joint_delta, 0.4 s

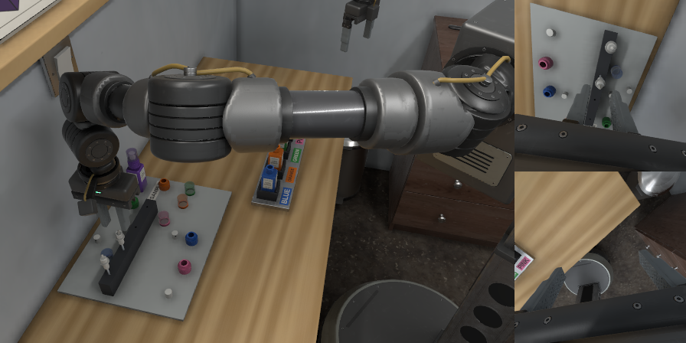R joints 107 33 -112 99 -76 12 155, 541 -265 204, 0 0 -100, 0 -100 0, 110. L joints 106 59 -129 70 -69 17 41, 511 603 139, 0 0 -100, 87 50 0, 30. Torso joints 765. Base. Camera -69 847 815, 48 -55 -68, -73 -68 3

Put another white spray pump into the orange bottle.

L492500501500507496503501 B500500500
